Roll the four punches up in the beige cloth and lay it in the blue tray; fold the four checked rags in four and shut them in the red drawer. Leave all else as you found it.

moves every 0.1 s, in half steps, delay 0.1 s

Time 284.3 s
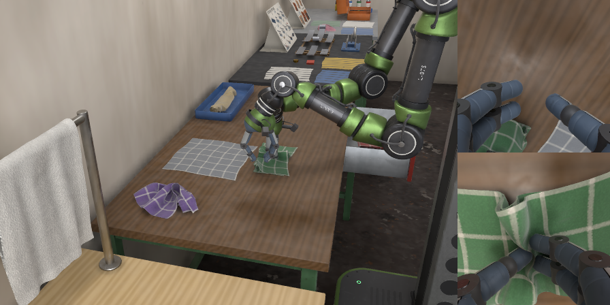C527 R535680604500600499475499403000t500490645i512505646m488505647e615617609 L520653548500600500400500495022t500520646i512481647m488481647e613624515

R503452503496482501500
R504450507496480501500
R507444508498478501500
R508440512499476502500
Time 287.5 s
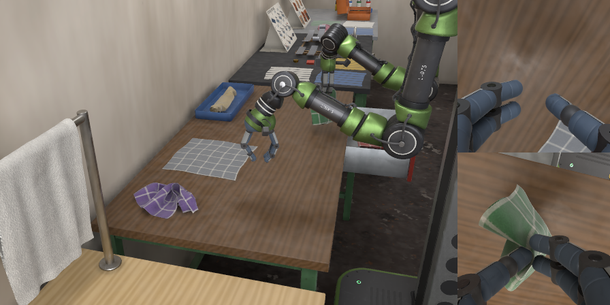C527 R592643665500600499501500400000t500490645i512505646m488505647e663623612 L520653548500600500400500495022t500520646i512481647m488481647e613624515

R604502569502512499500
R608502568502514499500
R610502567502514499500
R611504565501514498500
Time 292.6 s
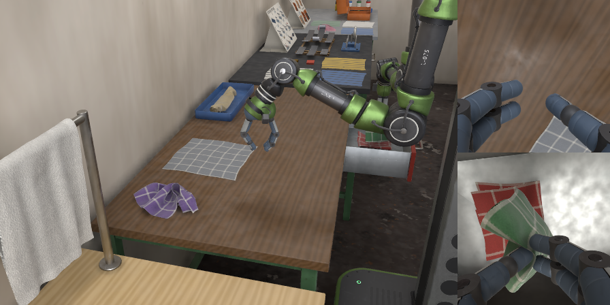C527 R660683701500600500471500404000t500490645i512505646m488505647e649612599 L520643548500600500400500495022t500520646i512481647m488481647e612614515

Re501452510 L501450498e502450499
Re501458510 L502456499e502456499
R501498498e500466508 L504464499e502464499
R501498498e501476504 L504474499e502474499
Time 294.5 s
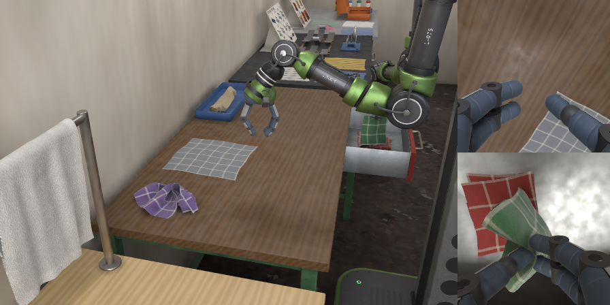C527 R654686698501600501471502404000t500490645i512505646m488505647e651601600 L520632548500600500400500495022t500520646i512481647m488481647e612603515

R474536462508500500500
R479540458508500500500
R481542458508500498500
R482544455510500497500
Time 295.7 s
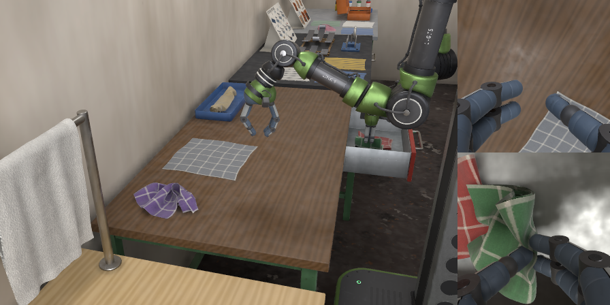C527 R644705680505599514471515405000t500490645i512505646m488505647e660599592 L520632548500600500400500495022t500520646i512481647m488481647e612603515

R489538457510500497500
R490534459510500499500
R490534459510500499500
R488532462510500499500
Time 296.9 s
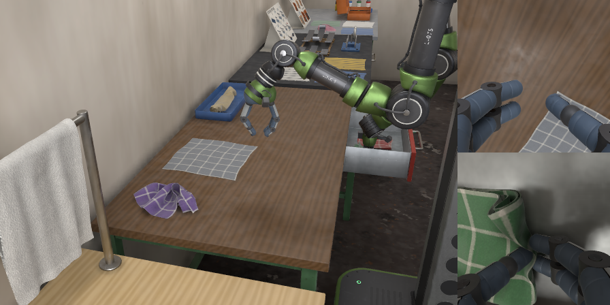C527 R640718666508596526472528408000t500490645i512505646m488505647e670599602 L520632548500600500400500495022t500520646i512481647m488481647e612603515

Rt500509496i500493497m500492497
Rt500504497i500498498m500498498
Rt500495500i500508500m500507500
Rt500490501i500515501m500514500
Rt500488501i500516501m500515500
Rt500492501i500511501
Ri500504500m500505500
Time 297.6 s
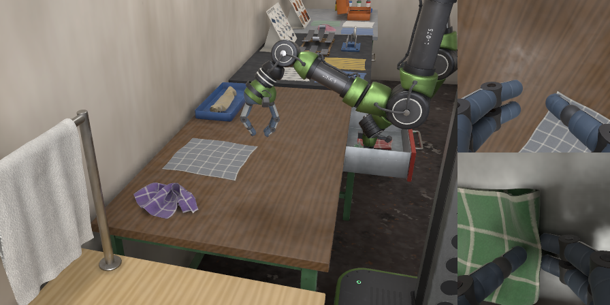C527 R640718666508596526472527408016t500483645i512516647m488515646e670599602 L520632548500600500400500495022t500520646i512481647m488481647e612603515

hold
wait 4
R500496500494500502500
R500492500489500503500
R501482502481500506500
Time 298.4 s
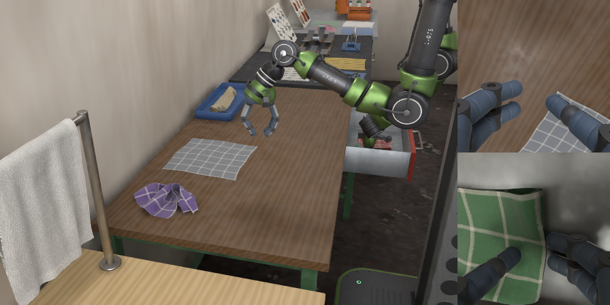C527 R640718666508596526472527408024t500479646i512520647m488520646e670599602 L520632548500600500400500495022t500520646i512481647m488481647e612603515

R502474506475500508500
R503466510473500508500
R503462516474500510500
R505456524478498509500
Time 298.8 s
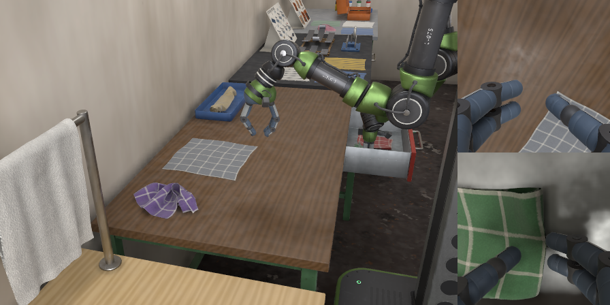C527 R640715666505599514471515405024t500479646i512520647m488520646e668598596 L520632548500600500400500495022t500520646i512481647m488481647e612603515

R511452536481496508500
R516446554485496505500
R522442566487496504500
R525438576489496503500
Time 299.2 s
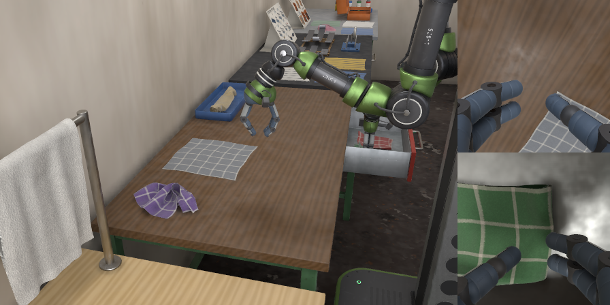C527 R641708670501600503472503404024t500479646i512520647m488520646e662598591 L520632548500600500400500495022t500520646i512481647m488481647e612603515

R526434578489494503500
R524432574492492502500
R521428569496492501500
R517422562500490500500
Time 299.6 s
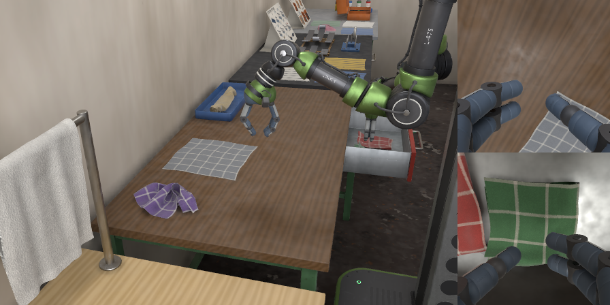C527 R644699682499600497474497404024t500479646i512520647m488520646e655599593 L520632548500600500400500495022t500520646i512481647m488481647e612603515

R511418557502488499500
R504412555504488499500
R499410552506488498500
R497418545506488498500
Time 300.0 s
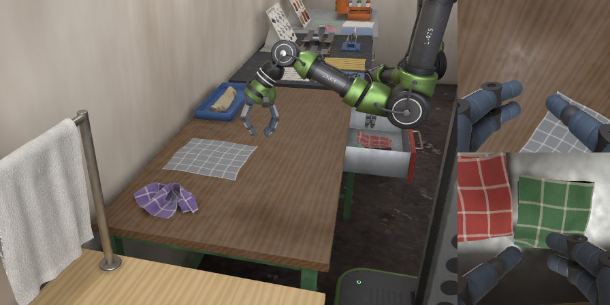C527 R646687691499600497479497402024t500479646i512520647m488520646e653600595 L520632548500600500400500495022t500520646i512481647m488481647e612603515

R498432534
R500456521502494499500
hold
R501490504
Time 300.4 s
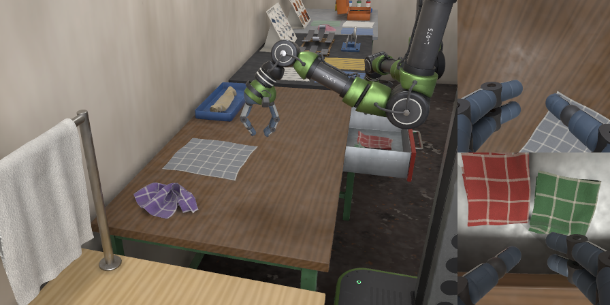C527 R645675698500600500484500401024t500479646i512520647m488520646e653600597 L520632548500600500400500495022t500520646i512481647m488481647e612603515

hold
hold
hold
R482486503500494500500t500495500i500505500m500505500 L502500501t500506500i500494500m500494500
R461472508500486500500 L504502505500502500500
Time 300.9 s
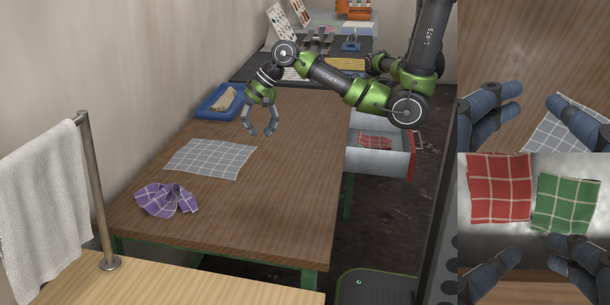C527 R645674698500600500485500401024t500479646i512520647m488520646e653600597 L520632548500600500400500495022t500520646i512481647m488481647e612603515

R428450509500476500500 L505502509500506500500m500495500
R402436509500468500500 L508504512501508502500
R388428502500464500500 L508504514501508502500
R382430496501460502500 L508504514501508502500
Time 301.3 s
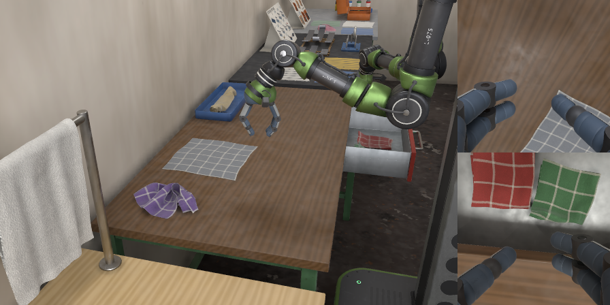C527 R637669699500600500494500400033t500474646i512524647m488525646e655601599 L520632549500600500400500497033t500526646i512475647m488475647e612603515

R385436487501460502500 L507502517500510500500
R387444478501460502500 L507502517500510500500
R391452464499462502500 L507502517500510500500
R391458449499462502500 L505502517500510500500
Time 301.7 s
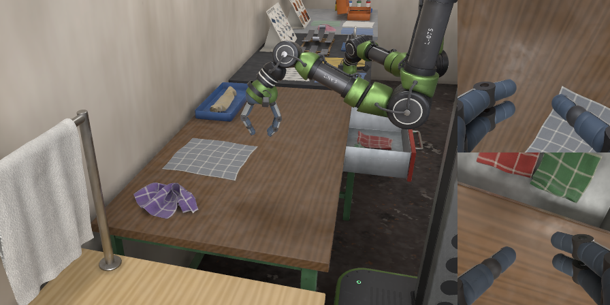C527 R619659698501600501515500401034t500474646i512525647m488525646e658601602 L521633552500600500400500501034t500526646i512475647m488475647e613603515

R392464432499462502500 L505502517500510500500
R390468418498462501500 L505502517500510500500
R390470406498462501500 L505502517500512500500
R392472397498462501500 L504502520500512500500
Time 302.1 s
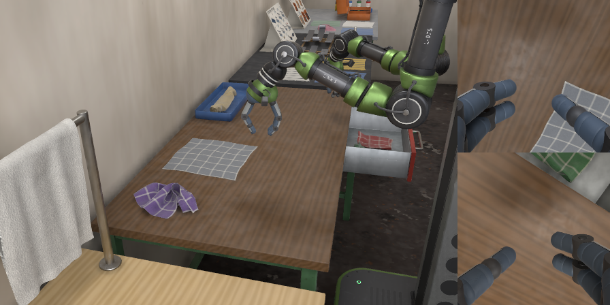C527 R602653690501600500534500406034t500474646i512525647m488525646e661601605 L522634554500600500400500507034t500526646i512475647m488475647e613603516

R394474390499462502500 L504502520500512500500
R394474386499462502500 L504502522500510500500
R397474387499462502500 L504502522500510500500
R399474386499462502500 L504502522501510502500
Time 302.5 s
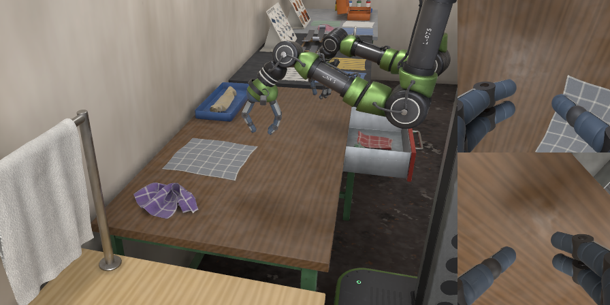C527 R585649674501600501552500415034t500474646i512525647m488525646e664601609 L522634557500600500401500513034t500526646i512475647m488475647e612603516

R404474389498462501500 L505502524502512501500
R406472390498460501500 L508504525502512499500
R409474392498460501500 L508504527500512500500
R411472391498460501500 L508504527500512500500
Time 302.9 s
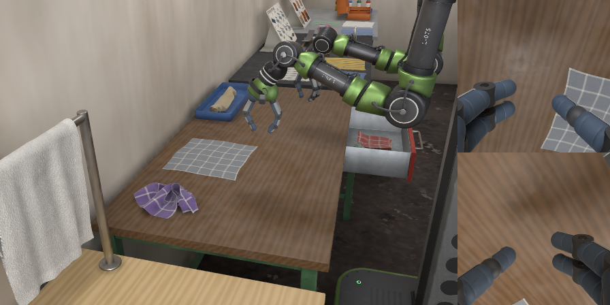C527 R570645658501600501568500427034t500474646i512525647m488525646e662602614 L523635561500600500402500518034t500526646i512475647m488475647e612603516

R412474389498460501500 L507504529500514500500
R414472388498460501500 L507506531500514500500
R415474386498460501500 L508506533500514500500
R420474386498462501500 L508506533500512500500
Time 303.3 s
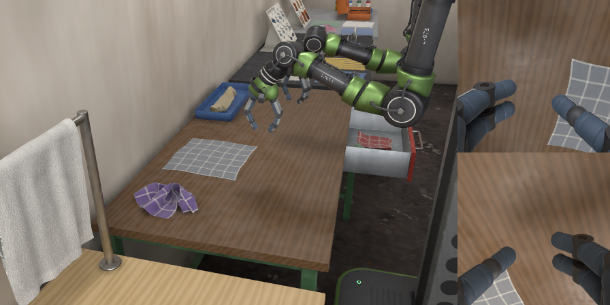C527 R556641641501600501582500443034t500474646i512525647m488525646e654603618 L523636566500600500403500525034t500526646i512475647m488475647e611603517

R432478399498466501500 L509506529502510499500
R446482418498474501500 L507506523502508499500
R467488447499482502500 L507504515
R483492470 L505500509501504502500
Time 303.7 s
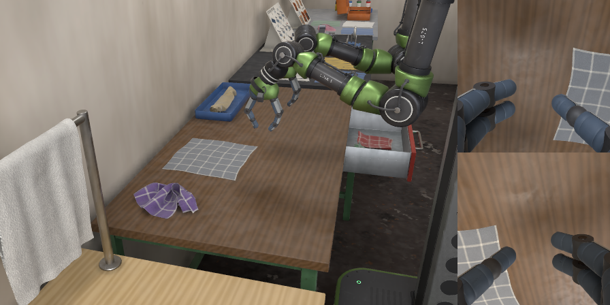C527 R545638626501600501591500459034t500474646i512525647m488525646e645603618 L524637570500600500405500531034t500526646i512475647m488475647e610602518

hold
hold
R502498499 L502500499500500500500
L502500499
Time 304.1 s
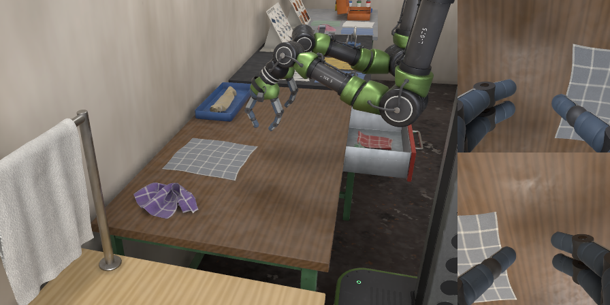C527 R543637622500600500593500463034t500474646i512525647m488525646e643603618 L525637571499600500405499532034t500526646i512475647m488475647e611602518

hold
R502508499e498508501 L502506499e498508501
R502522499e498522501 L502520499e498522501
R502540499e498540501 L502540499e498540501
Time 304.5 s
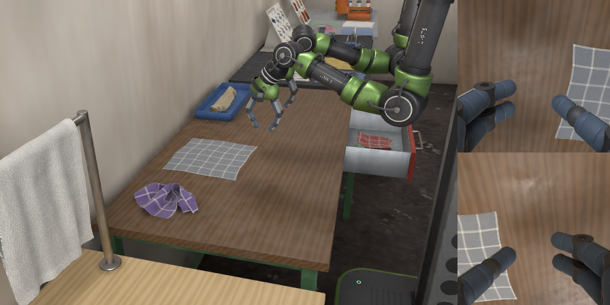C527 R542637622500600500593500463034t500474646i512525647m488525646e643603618 L524637571500600500405500532034t500526646i512475647m488475647e610602518

R502558499e498552501 L502558499e500552500
R502570499e500558500 L502570499e502558499
R502568499e500560500 L502568499e502560499
R502566499e500560500 L502566499e500560500
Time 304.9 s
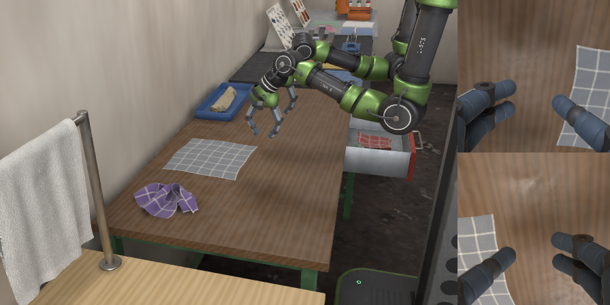C527 R542645622500600500593500463034t500474646i512525647m488525646e643609618 L524645571500600500405500532034t500526646i512475647m488475647e611609518

R502558499e498560501 L502558499e498560501
R504558499e498560501 L502558499e498560501
R502556499e498560501 L502556499e498560501
R502556499e496560501 L502556499e498560501
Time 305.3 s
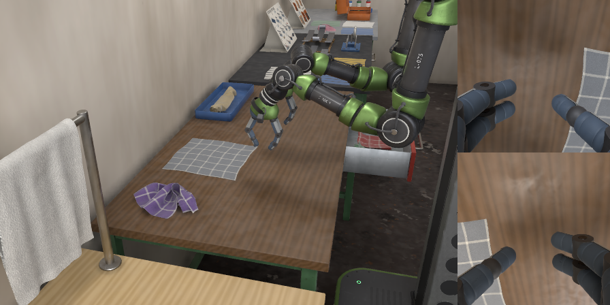C527 R542655622500600500593500463034t500474646i512525647m488525646e643618618 L525655571500600500405500532034t500526646i512475647m488475647e611618518

R502548499e494560500 L502548499e497560503
R502532499e494546500 L502532499e497546503
hold
hold
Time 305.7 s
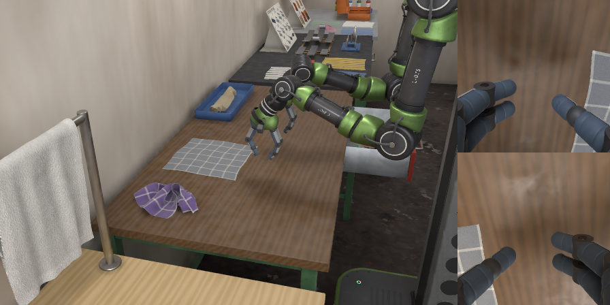C527 R542662622500600500593500463034t500474646i512525647m488525646e643627618 L525663571500600500405500532034t500526646i512475647m488475647e611627518

hold
hold
R485502505 L485502505
R466504510 L466504512
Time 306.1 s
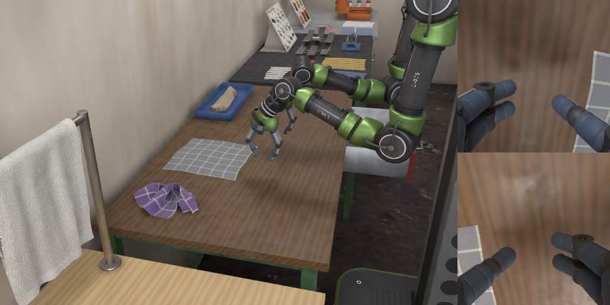C527 R543663622500600500593500463034t500474646i512525647m488525646e643629618 L525663571500600500405500532034t500526646i512475647m488475647e610629518

R437508519 L437508521
R414512526 L415512530
R398512529 L400512534
R390512531500498500500 L392512537
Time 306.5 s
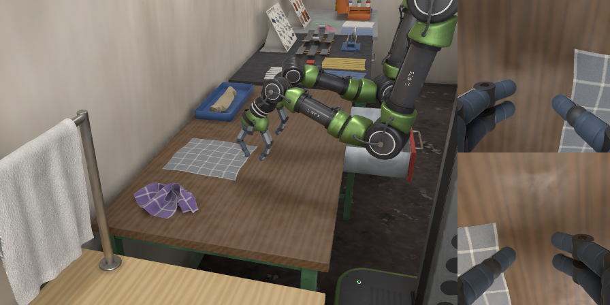C527 R533664625500600500593500463034t500474646i512525647m488525646e636628618 L515665575500600500405500532034t500526646i512475647m488475647e604628522

R390512531 L392512537
R390512531 L392512537
R390512531 L391510535
R390512531 L390510535
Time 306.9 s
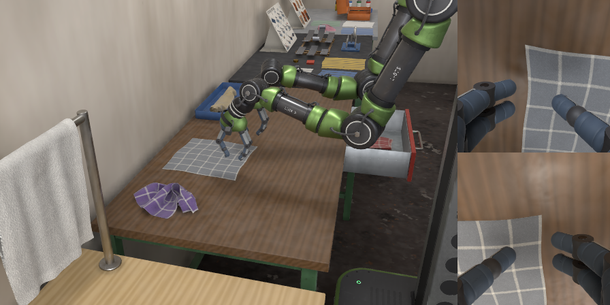C527 R516667629501600500593499464034t500474646i512525647m488525646e620624619 L498667580500600500405500532034t500526646i512475647m488475647e590623530

R388512532 L390510537
R392510530 L394510536
R406508528 L407508530
R425506523 L428506524
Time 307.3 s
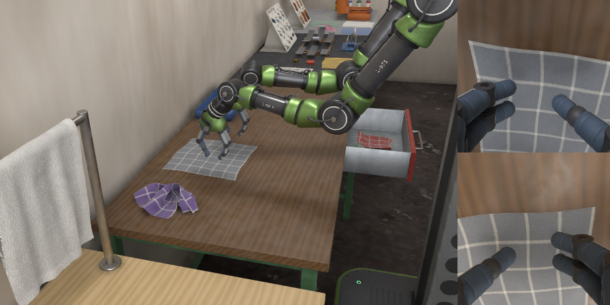C527 R499669634501600500593499464034t500474646i512525647m488525646e603617621 L481669586500600500405500532034t500526646i512475647m488475647e575615537

R454502514 L455502516
hold
hold
R500498500
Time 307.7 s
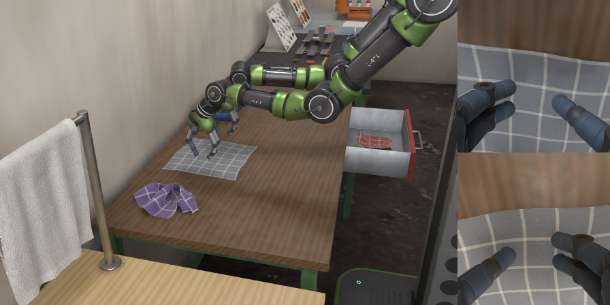C527 R491670637501600500593499464034t500474646i512525647m488525646e594610623 L474670589500600500405500532034t500526646i512475647m488475647e567608541

L502498499
R500498500500498500500
hold
R502498499
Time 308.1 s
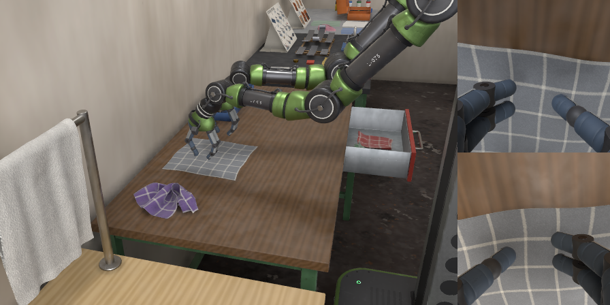C527 R491670637500600500593500464034t500474646i512525647m488525646e594610623 L474670589500600500405500532034t500526646i512475647m488475647e567608541

hold
R502500499 L501500498
R501516502 L495516497500502500500
R497532505 L490532495
R495546506 L488546493500504500500
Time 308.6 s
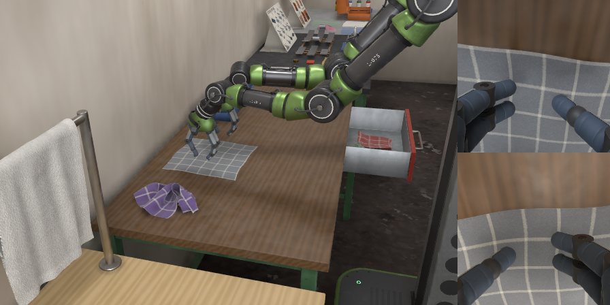C527 R491671637500600500594500465034t500474646i512525647m488525646e594610623 L473671589500600500405500533034t500526646i512475647m488475647e566608541

R495550506 L488550495
R499548502 L494548495
R502542501 L499542496
R504534499 L501532498
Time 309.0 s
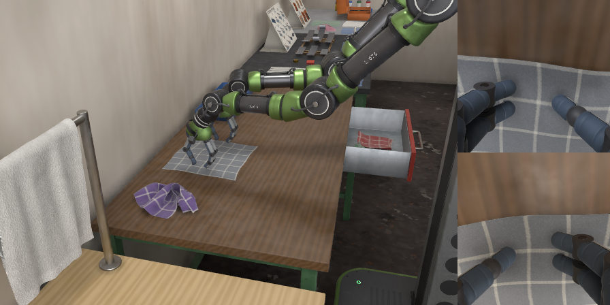C527 R490678638501600500594499465034t500474646i512525647m488525646e592608624 L471679588500600500406500534034t500526646i512475647m488475647e563606542

R502524499 L501526498
R502516499 L504516499
L502510499
hold
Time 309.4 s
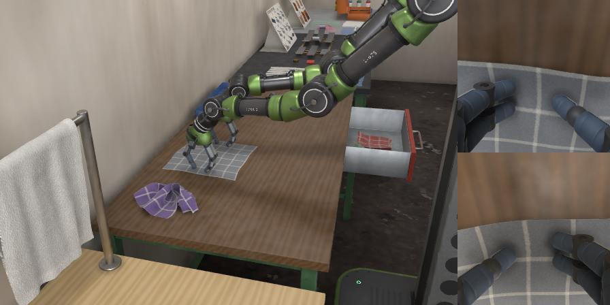C527 R490682638500600500594500465033t500475646i512525647m488525646e591608624 L471682588500600500406500534033t500526646i512475646m488475647e562604543

Rt500499500
R502506499
hold
hold
hold
